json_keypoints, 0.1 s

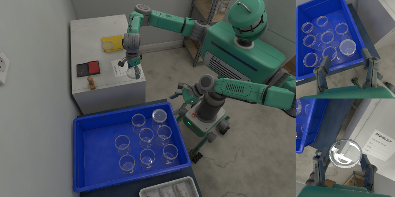R 506 -342 250, 1 1 -100, -18 -98 -1, 80. L 492 -37 246, 53 -38 -76, -58 -82 0, 83. Base. Camera 932 238 1044, -38 -41 -83, -75 66 2
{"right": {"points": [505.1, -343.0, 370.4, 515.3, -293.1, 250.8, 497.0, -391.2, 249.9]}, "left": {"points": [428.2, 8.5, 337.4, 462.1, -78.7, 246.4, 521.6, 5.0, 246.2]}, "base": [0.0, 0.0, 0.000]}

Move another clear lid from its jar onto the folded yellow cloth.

{"right": {"points": [491.5, -385.9, 370.5, 507.3, -343.7, 250.5, 477.2, -428.4, 250.4]}, "left": {"points": [428.1, 8.6, 337.2, 462.0, -78.7, 246.2, 521.4, 5.1, 246.0]}}
